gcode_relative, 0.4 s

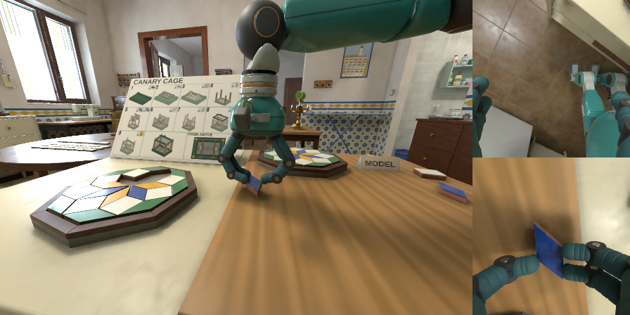R 441 -152 28, 0 1 -100, 61 80 1, 21, tips 0 -20 129, 12 17 131, -12 17 130. L 289 356 268, 0 0 -100, 0 -100 0, 126, tips 0 75 145, 12 -74 147, -12 -74 147. Base. Head -19 16. Camera 181 -30 156, 91 -31 -27, -32 -95 0

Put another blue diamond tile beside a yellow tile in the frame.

T1 G91 G1 X21.2 Y48.2 Z17.8 A0.0 B0.0 C8.4 S5.7
T1 M100 (thumb) 0.0 2.2 -1.6
T1 M100 (index) 0.0 -1.1 -0.8
T1 M100 (middle) 0.0 -2.7 -0.8
